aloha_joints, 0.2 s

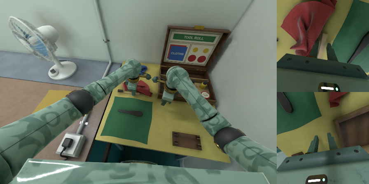R joints 36 15 -37 94 82 -134 15, 462 -125 842, 2 7 -100, 96 -27 0, 30. L joints 57 0 -54 50 72 -106 -24, 545 52 804, -1 0 -100, -99 11 1, 27. Torso joints 354. Base. Head 3 54. Camera 133 4 1380, 58 3 -81, 5 -100 0
[0.992, -0.005, -0.936, 0.880, 1.261, -1.851, -0.417, 0.24, 0.624, 0.260, -0.640, 1.648, 1.430, -2.332, 0.255, 0.27, 0.354, 0.000, 0.000, 0.000, 0.051, 0.949]

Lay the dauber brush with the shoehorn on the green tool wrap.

[0.992, -0.011, -0.939, 0.859, 1.251, -1.829, -0.433, 0.24, 0.624, 0.261, -0.640, 1.649, 1.430, -2.332, 0.255, 0.27, 0.354, 0.000, 0.000, 0.000, 0.053, 0.949]
